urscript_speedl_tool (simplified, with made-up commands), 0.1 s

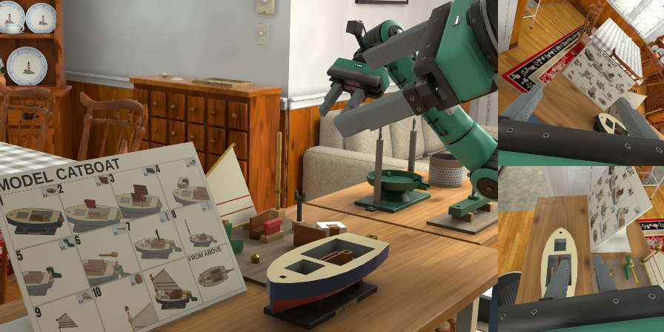R 167 202 1341, -53 62 -58, -79 -13 60, 35. L 111 77 668, -75 43 51, 33 -42 84, 110. Camera 527, 0 23 97, 100 -2 0

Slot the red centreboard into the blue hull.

right: speedl(in_tool([-0.199, 0.136, 0.024, 0.05, -0.41, 0.13]), a=5)
right: rq_move(175)
left: speedl(in_tool([0.000, 0.000, 0.000, 0.00, 0.00, 0.00]), a=5)
left: rq_move(0)
